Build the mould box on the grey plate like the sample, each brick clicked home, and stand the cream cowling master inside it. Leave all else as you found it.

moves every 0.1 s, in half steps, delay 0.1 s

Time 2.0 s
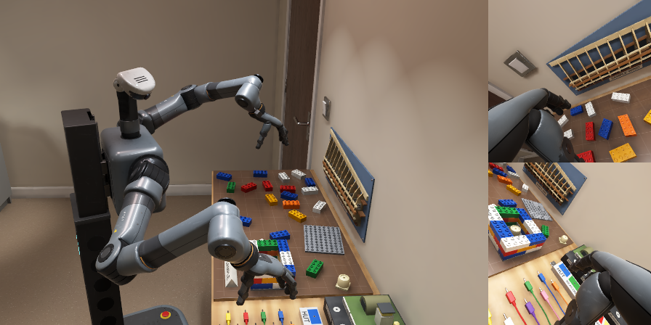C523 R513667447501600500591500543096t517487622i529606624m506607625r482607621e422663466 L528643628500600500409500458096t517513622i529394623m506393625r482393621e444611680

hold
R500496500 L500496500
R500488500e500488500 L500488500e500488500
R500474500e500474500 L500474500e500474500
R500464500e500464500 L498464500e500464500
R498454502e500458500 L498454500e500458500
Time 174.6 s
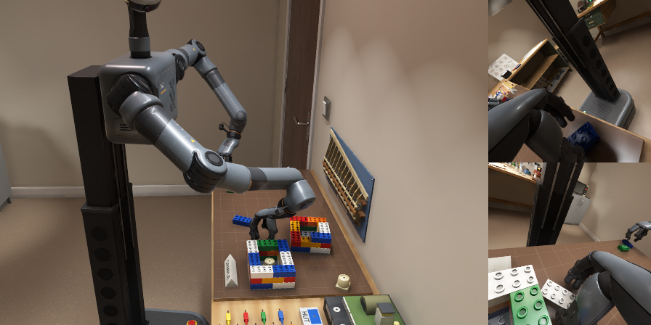C523 R516694541484598486432499573042t516518623i526576625m506576624r487540567e475610492 L477689673499600500547500588042t517483624i526424624m506424625r487459567e444569706

R500514500t501508500i499491499m500492500
R500506500t500511500i499488500m500488500
Rt500511500m500490500
Rt500501500i500501500m500500499r500500499
Rt501504499i500501499m500500499r500500497
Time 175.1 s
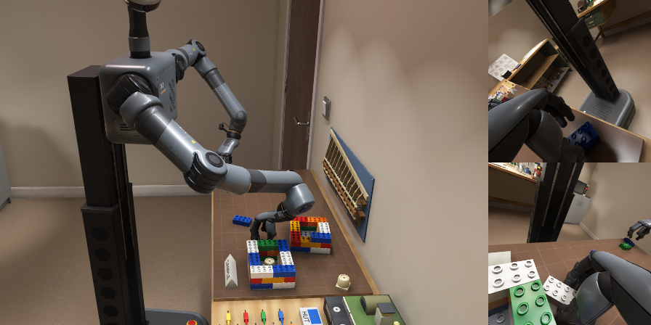C523 R516697541484598486432499573028t517524624i525568625m506568625r487540567e475611494 L477689673500600500547500588042t517483624i526424624m506424625r487459567e444569706

hold
R500500498500502500500t501508498i500495499m500495499r500500497
R500488500500508500500t500507499r500500497
R502472500500516500500r500500497
R516452499500528500500r500500497e493476465
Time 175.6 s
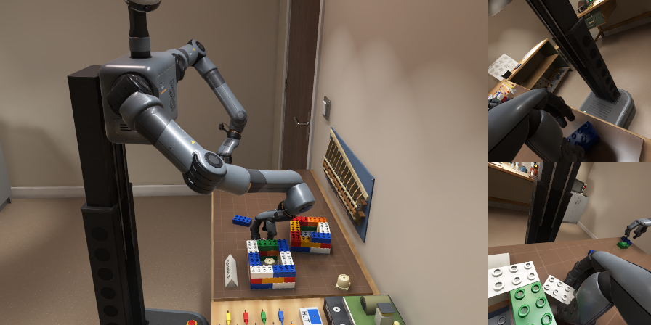C523 R517695541484598487435500576028t517524623i525569624m506568625r487540562e475611493 L477689673499600500547500588042t517483624i526424624m506424625r487459567e444569706

R533438495500538500500r500500497
R556436491500544500500
R575446490500546500500
R587460489500546500500r500501499
R591472488500546500500
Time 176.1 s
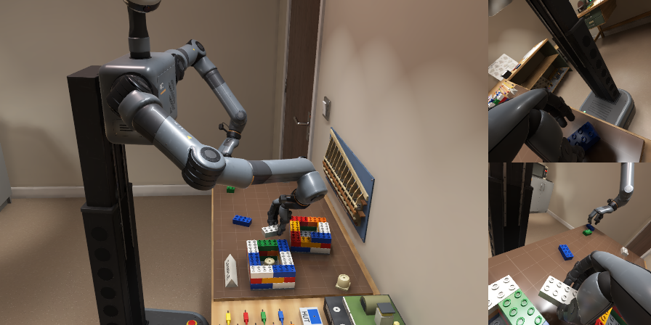C523 R533679539480598494472500596028t517524624i525568624m506568625r487540559e476604488 L477689673500600500547500588042t517483624i526424624m506424625r487459567e444569706

R587484489500544500500
R579494490500542498500
R556502491498532498500e520490525
R535504493498520498500e516490517
R519504497500510498500
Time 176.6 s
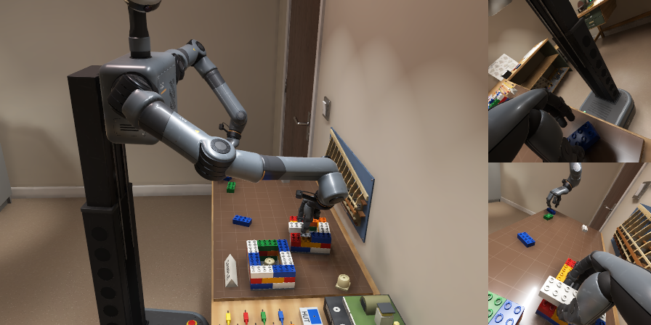C523 R550677538479598501504500600028t517524624i525568624m506568625r487541558e481602495 L477689673500600500547500588042t517483624i526424624m506424625r487459567e444569706

hold
hold
hold
R496512499498500500500 L498508500500496498500
R494522499498500502500 L498518498500494498500
R494526499 L498526498
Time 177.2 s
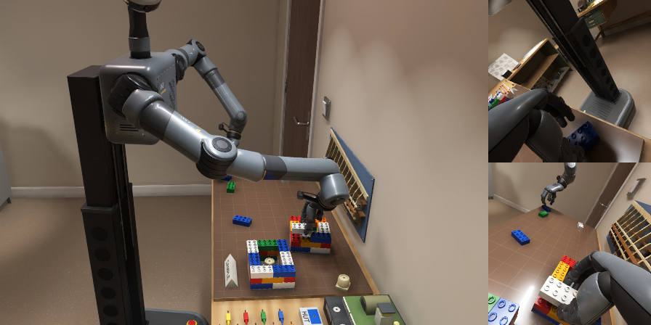C523 R552678537480598501507500600028t517524624i525568624m506568625r487541558e482602496 L477690673500600500546500589042t517483624i526424624m506424625r487459567e444569706

R498524500 L498530500500498500500
R502520498 L500528500
R504514499 L500520500t500497500i500502500m500503500
R505508497 L500510500t500492500i499507500m500508500e509508497
R502504498 L500504500t500488500i499511500m500512500e504502499
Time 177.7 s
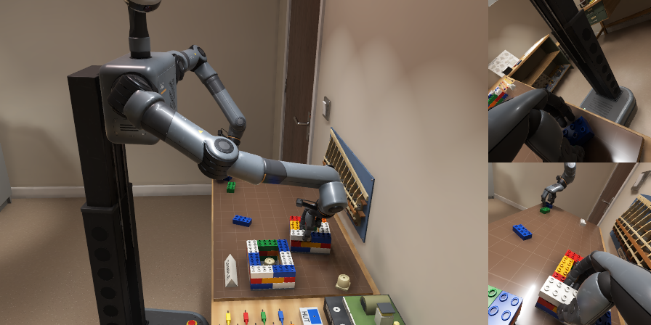C523 R552684537479598501507501600028t517524624i525568624m506568625r487541558e483604501 L477697673500600500544500590041t517482624i526425624m506425625r487459567e445575706

R502504500 L500502500t500492500i499508500m500507500e504500499
R502504502 Lt500498499i500499500m500500499r500500499
R501504504 L500504500t501494498i500499499m500500498r500500497
Rt501506499i500498500m500498500r500501500
Rt500502500i500499500m500499500 L502504498t501492499i500503500m500504500r500500497
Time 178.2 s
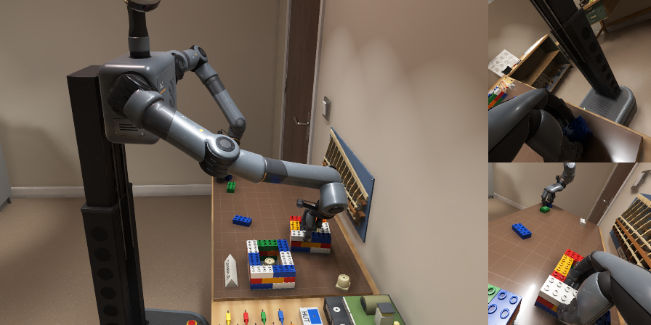C523 R552685537479598501507501600028t517524624i525568624m506568625r487541558e484604503 L477698673501600500544500590029t517476623i526430624m506431624r487459565e446575706

R498504500t500499500i500501500m500501500r500499500 L500502498t501493499i500504500m500505500r500500497
R498502500t500499500i500502500m500502500r500499500 Lr500500497
R500496500t500498500i500502500m500502500 Lr500500497
R500486498t500498500i500503500m500503500 L502502498r500500497
R500474500t500495500i501506500m500506500r500500501 Lt500493499r500499498
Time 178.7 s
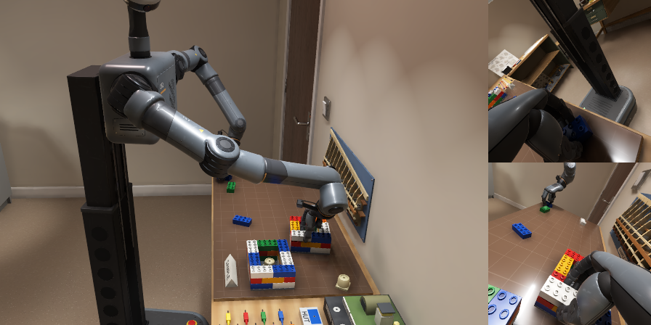C523 R552685537479598501507501600032t517522624i526570625m506570625r487541558e484604502 L477698673500600500544500590027t517476623i526431624m506432625r487459561e446575706

R500470500r500499505
R500472500t500497500r500499506
R497482508499500494500r500500506
R493492519498500486500
R490498525499500482500r500500502
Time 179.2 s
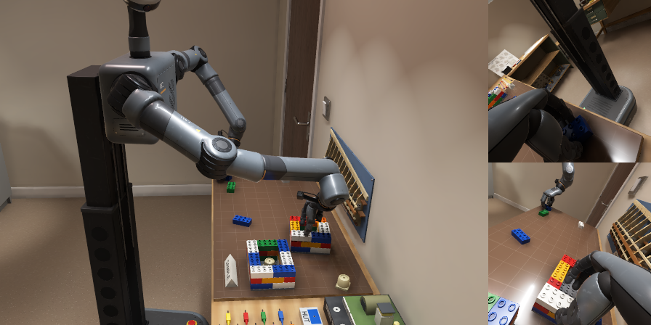C523 R551678539482598500506501600042t517517624i526576625m506576625r487540565e480603493 L477698673500600500544500590028t517476623i526431624m506432625r487459559e446575706

R488500526499500480500
R490504525499500482500r500500501
R493508521498500486500
R496514514500500490500
R497522508e498504500
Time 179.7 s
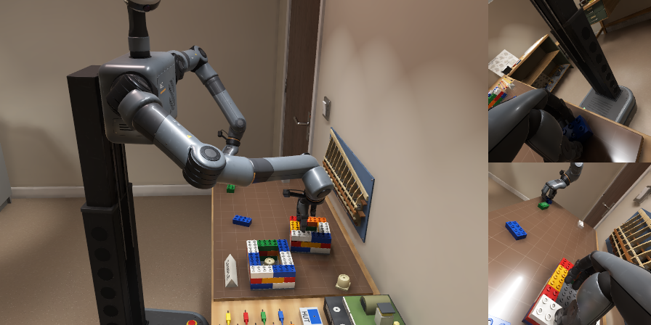C523 R549678544498600499507501600042t517517624i526576625m506576625r487540566e475605487 L477698673500600500544500590028t517476623i525431624m506432625r487458559e446575706

R500528500
R500530498
R499538496t499501500
R498542498t499502500 L502502498
R499542496
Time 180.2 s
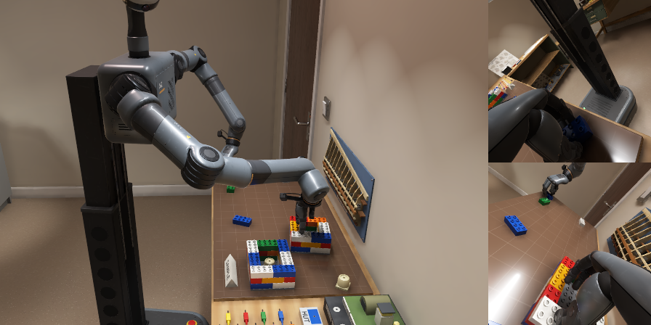C523 R549682545500600498507502600043t517516624i526576625m506576625r487540566e475605488 L477698673501600500544500590028t516476623i525432624m506432625r487459559e447575706

Rt499504500 L504502499
hold
Rt498505501
R497534493 L506500499500498502500
R497504491t498505501 L507488497500492502500
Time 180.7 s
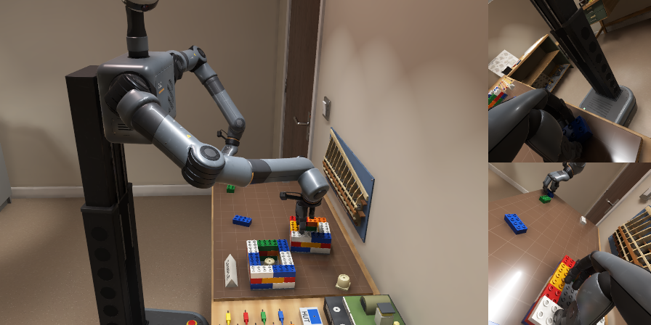C523 R549682546500600496507504600044t518515623i526576625m506576625r487540566e476605488 L477698673501600500544500590028t516476623i525432624m506432625r487458559e447575706

R496472485t498505500 L512472490500486500500
R486462461 L524458463500474500500
R466470434t500499500 L532452436500464500500
R453486416t501498500e449482439 L540456415498460500500
R450494407502500498500t501497500e449480441 L546464402498458500500
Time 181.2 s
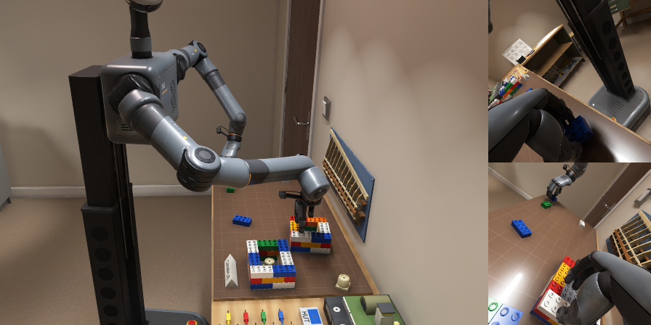C523 R546677538499600498507502600039t516520624i526576625m506576625r487540566e470603479 L482690666500600500526500597028t516476624i525431624m506432625r487458559e445569706

R454502406e446480447 L553474397500456500500
R458508408 L554480399500456500500
R464508421 L551484407498460500500
R467508438 L544486416498464500500
R472506449 L539488419498466500500
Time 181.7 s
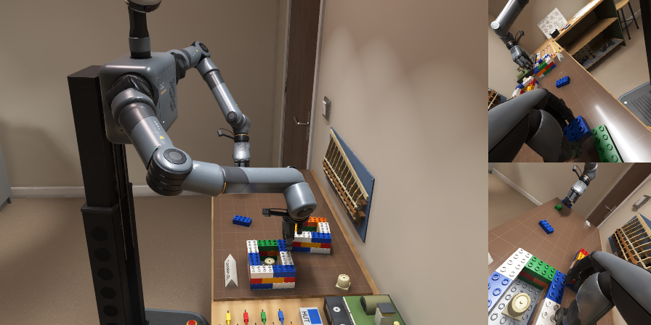C523 R533677511501600500507500600042t517517624i526576625m506576625r487540566e454598465 L497683637499600501483499599028t516476624i525431624m506432625r487458559e451573705

R479506464 L537490417498466500500e501572494
R488506474 L540492415498466498500
R492506485 L548494412500462498500
L556494404500456498500
R500500498 L557494396500454498500
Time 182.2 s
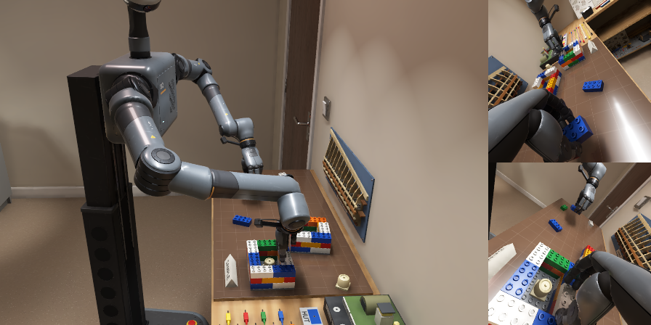C523 R529678504500600499507501600042t517517624i526576625m506576625r487540566e451597463 L507680616499600500455500590028t516476624i525431624m506432625r487458559e451591702

L557494396500454498500
L557496396500454498500
L555498393500454498500t502493499r500499499
L555500395500456498500
L555500395500456500500
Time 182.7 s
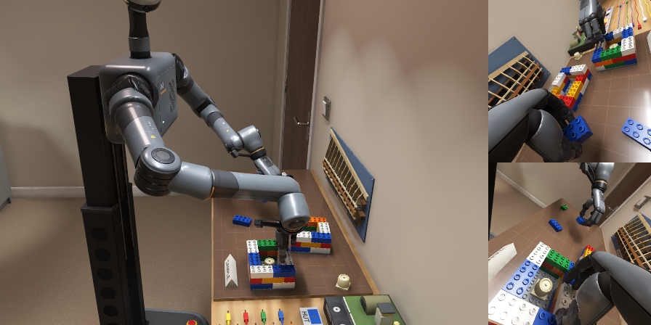C523 R529678503500600499507501600042t517517624i526576625m506576625r487540566e451597463 L525679585500600499420500560028t517476624i525431624m506432625r487458558e459627673

L555502395502454500500e543542367
L555502395502454500500e544524363
L550504401502456498500e539510367
L545506410502460498500e539492381
L535506431500468498500e529484405
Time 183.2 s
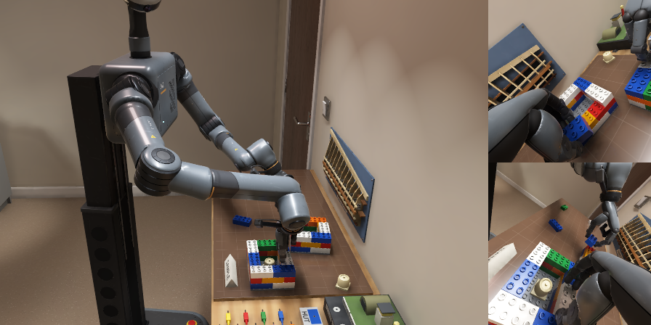C523 R529679503500600499507501600042t517517624i526576625m506576625r487540566e451597463 L540679558499600500403500522028t518476624i526431625m506432625r487458558e472633639

L523504455500476500500e517488434
L511504481
R499498504 L503500496500496498500
L500500502t499493499
R500500502
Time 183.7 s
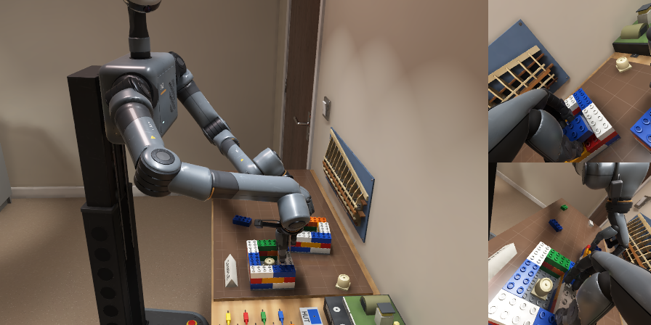C523 R529678503500600499507501600042t517517624i526576625m506576625r487540566e451597463 L545679549500600500400500508028t518476624i526431625m506432625r487458558e474631630

hold
hold
L500502500
hold
hold
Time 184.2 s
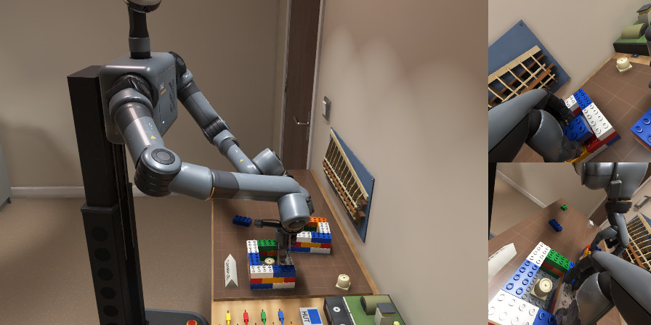C523 R529679504500600499507501600042t517517624i526576625m506576625r487540566e451597463 L545680549500600500400500508028t517476624i526431625m506432625r487458558e474631630

L499508504504502503500
L499518506505502505500
L499524504
L498524500
L498520500
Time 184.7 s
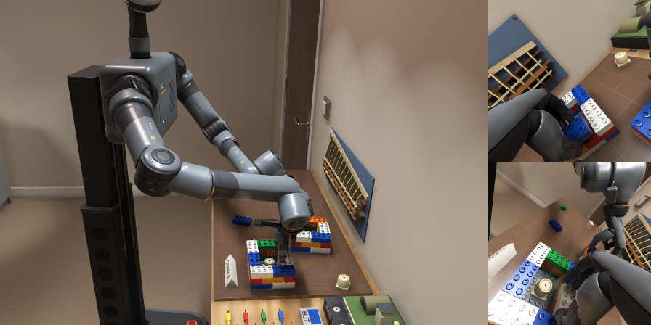C523 R529679504500600499507501600042t517517624i526576625m506576625r487540566e451597463 L544684550498600502400498509028t517476624i526431625m506432625r487458558e474631629

L498512498
L496508497
L497506495
L501504496
L502504498
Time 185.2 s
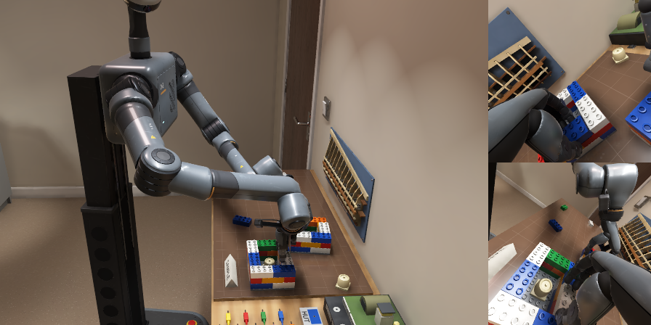C523 R529678504500600499507501600042t517517624i526576625m506576625r487540566e451597463 L544686549498600502400498509028t516476624i525431624m506432625r487458558e473631628

L504504499
L504502501t501495499i500502500m500503499
L502502500t500498500i500501500m500501500
L500504502t500499500i500499500m500499500
L500502502t500501500i500498500m500498500
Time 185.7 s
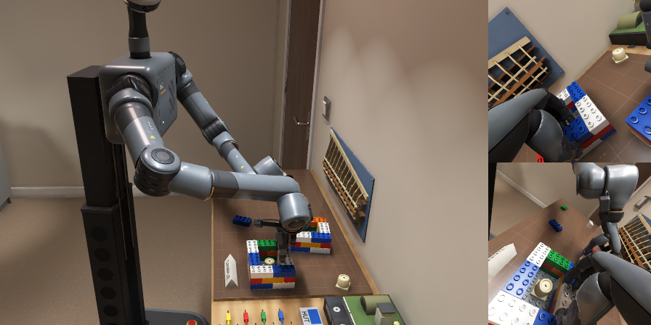C523 R529678504500600499507501600042t517517624i526576625m506576625r487540566e451597463 L544686549498600502400498509029t516477624i525432625m506432625r487458558e473631627

L500496500t500501500i500497500m500497500
L500484500t500502500i500497500m500497500
L500474500t500505500i501494500m500494500r500501501
L500470502m500494500r500501505
L502472500m500496500r500502506
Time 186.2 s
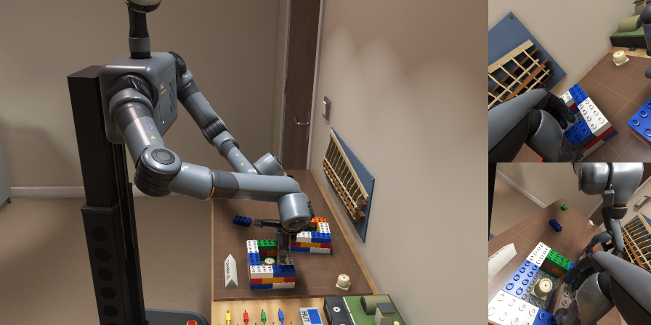C523 R529678504500600499507501600042t517517624i526576625m506576625r487540566e451597463 L544683549498600502400498509038t516481624i526426625m506426625r487458558e474631628

L514482500i500499500r500501506
L529492498r500501504
L535500499r500500503
L533504499
L522512499
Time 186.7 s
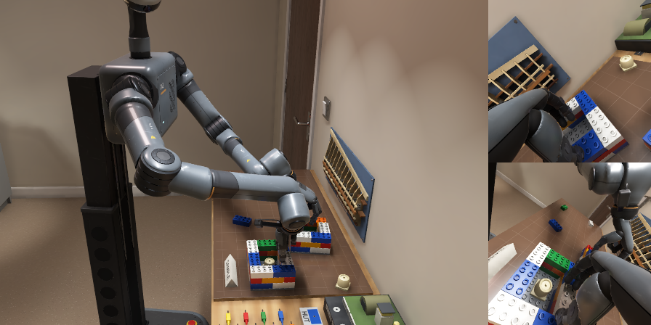C523 R529679504500600499507501600042t517517624i526576625m506576625r487540566e451597463 L551680549498600502400498509042t516483624i526424625m506424625r487460566e477628626

L508522501
L500526502
L498530502e500498500
L497538504t501499500
L499542504t502500500
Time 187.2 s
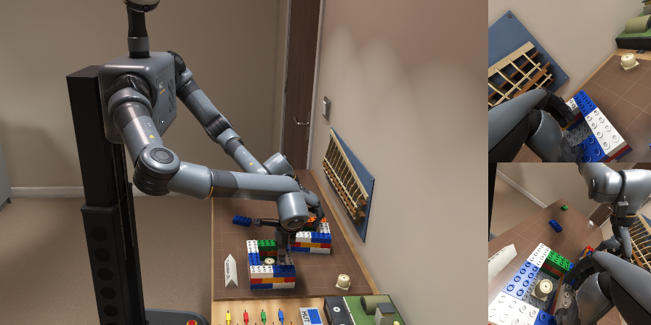C523 R529678504500600499507501600042t517517624i526576625m506576625r487540566e451597463 L552684549498600502400498509042t515482623i526424625m506424625r487460567e477627625

L499542506502500500500t503500500
R507504497 L499542506
Lt505500501
hold
L499534508t506500502
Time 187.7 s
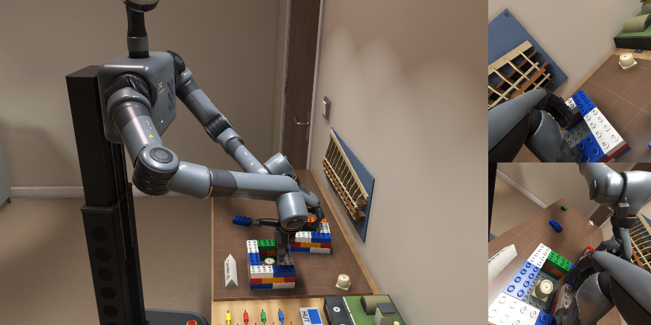C523 R529678504501600499507501600042t517517624i526576625m506576625r487540566e451597463 L552684549497600502401497510042t514482622i526424625m506424625r487460567e478627624

L498504510501496496500
L497474518501494496500t506501502
L499466544501494496500
L498476579499494496500t498501500e494510574
L494492602498492498500e488510591
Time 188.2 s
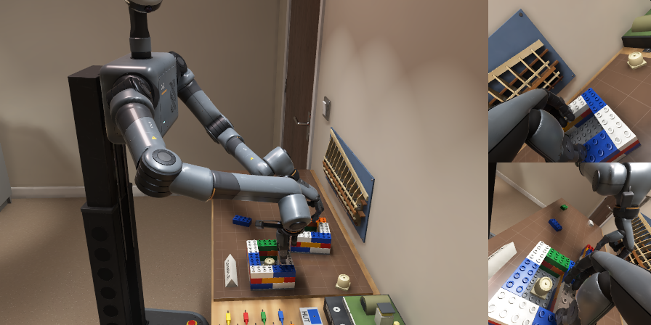C523 R530679503500600499507501600042t517517624i526576625m506576625r487540566e451597463 L551679558498600502400498506042t520483624i526424625m506424625r487460567e476629634

L494500614500490498500t497500499e478510590
R502500502 L496504615500490500500e468508586
L499506611500492500500e465504583
L497506609500492500500t499500500e463500577
L497506611500490500500e462496575
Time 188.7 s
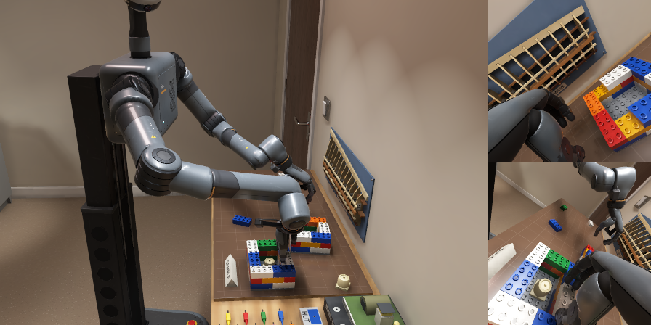C523 R530678504500600499507501600042t517517624i526576625m506576625r487540566e451597463 L550680586499600501400499498042t518483623i526424625m506424625r487460567e470631653

R498500500 L496508613500490500500e462492571
L496510613500492500500
L496510613500492500500
R500500500 L497510611500490500500
L497512611500490500500e461476557
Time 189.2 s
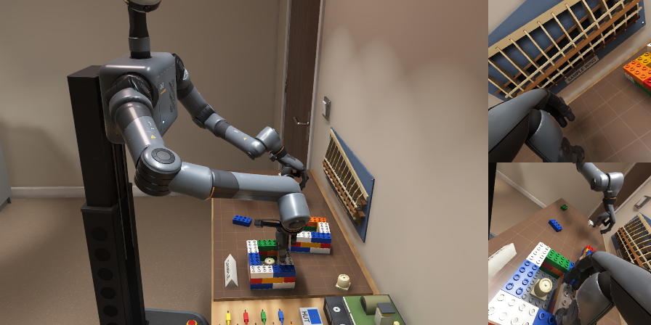C523 R529678504500600499507501600042t517517624i526576625m506576625r487540566e451597463 L548682620499600500401499488042t517483624i526424625m506424625r487460567e455628676

L497512611500492500500e463472555
L499512611500492500500e464472549
L497514611500490500500e465472543
L497516611500490500500e465472539
L497518609500490498500e468474533
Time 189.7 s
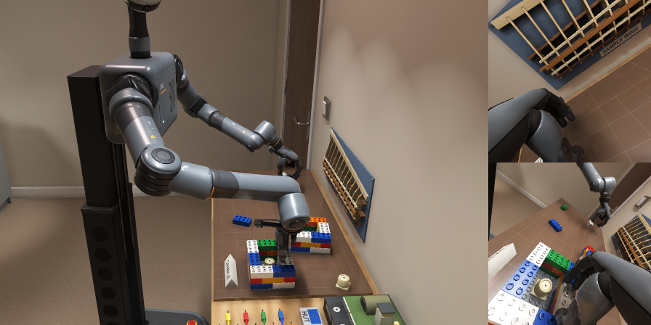C523 R529678504500600499507501600042t517517624i526576625m506576625r487540566e451597463 L546686650499600500402499480042t517483624i526424625m506424625r487460567e445620689

L498518603500492498500
L498516591500492500500
L498514566500494500500
L497512542500496500500
L501504520
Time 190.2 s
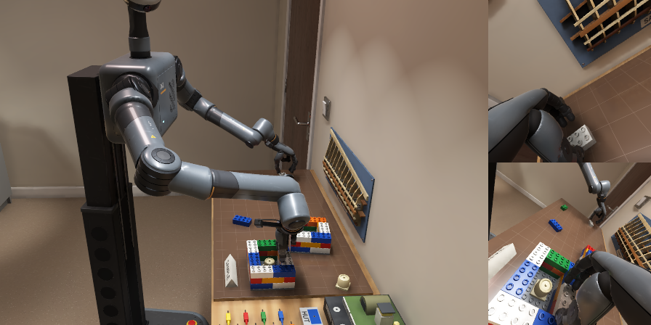C523 R529678504500600499507501600042t517517624i526576625m506576625r487540566e451597463 L545690670500600499403500474042t517483624i526424625m506424625r487460567e441616693

hold
L500500500
hold
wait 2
L498500498
hold
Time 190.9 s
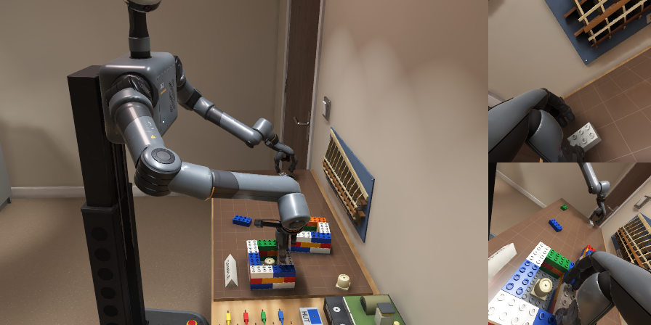C523 R529678504500600499507501600042t517517624i526576625m506576625r487540566e451597463 L545690672500600500403500474042t517483624i526424625m506424625r487460567e440615694

hold
hold
L500508500
L498518502500498498500
L500526502
L500530502
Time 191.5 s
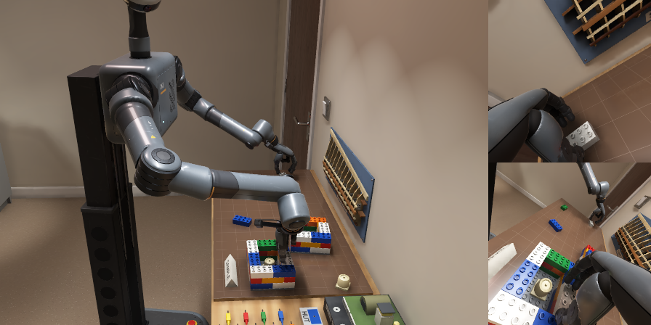C523 R529678504500600499507501600042t517517624i526576625m506576625r487540566e451597463 L545693672500600500404500473042t517483624i526424625m506424625r487460567e440617692

L500526500
L500520500t500497500i500503500m500503500
L500514498t500492500i499508500m500509500
L500508500t500488500i499512500m500513500
Lt500498500i500502500m500502500
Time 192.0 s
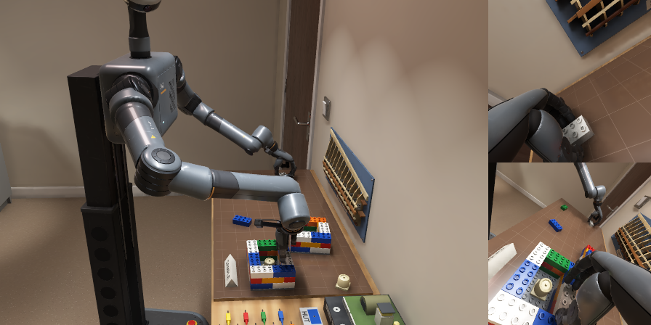C523 R529679504500600499507501600042t517517624i526576625m506576625r487540566e451597463 L545699672500600500404500473032t517478624i526429625m506429625r487460567e440620690

Lt500496499i500501499m500501499r500500499
Lt501494498i500501499m500501498r500500497
Lt501493498i500503499m500504498
L500498500i500504500m500504499r500500497
L500486498500502500500t500495499r500500497
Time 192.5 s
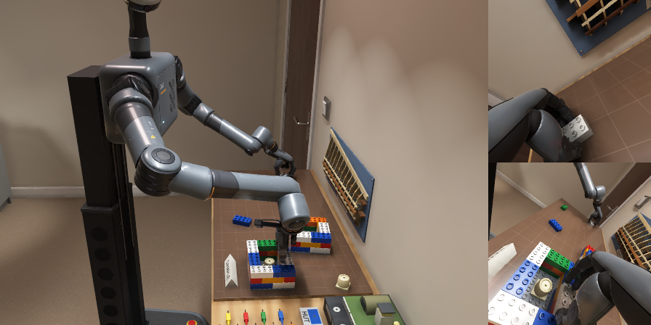C523 R529679504500600499507501600042t517517624i526576625m506576625r487540566e451597463 L545699672500600500404500473028t517476623i526431624m506431624r487459564e440620690

L499470492500504500500r500500497
L499458467500506500500r500500497e504482515
L498452439500508500500e509488507
L497454415500508500500t500494499r500499498e515500496
L498462398500510502500
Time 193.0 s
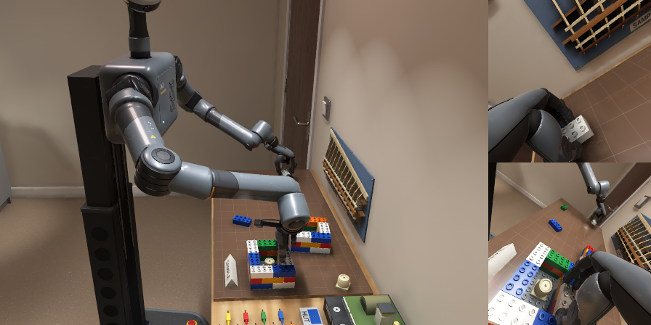C523 R529678504500600499507501600042t517517624i526576625m506576625r487540566e451597463 L545689663501600500402501478028t517476623i525431625m506432624r487459560e441617692

L497470392500510502500
L499476391500510500500
L497482390500510500500
L497484390500510500500
L497486390500510500500e540524454
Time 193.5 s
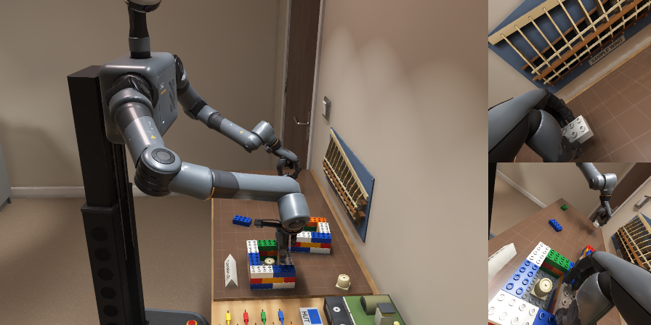C523 R529678504500600499507501600042t517517624i526576625m506576625r487540566e451597463 L545682633500600500401500487028t516476623i525431625m506432624r487458559e448623685

L497488388500510500500e542522450
L497490388500510500500e541522444
L497494390500510502500e540522440
L497494390500510500500e539518435
L497496388498508500500e539516431
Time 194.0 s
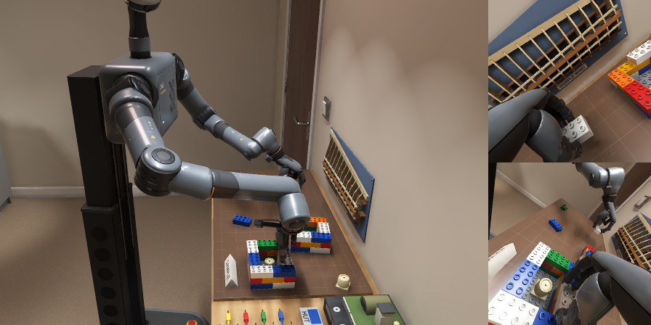C523 R529679504500600499507501600042t517517624i526576625m506576625r487540566e451597463 L545680603500600500400500496028t516476623i525431625m506431624r487458559e459629671

L497496388498508500500
L497498392500510500500
L498500398500510500500
L498502411500510500500
L498502435
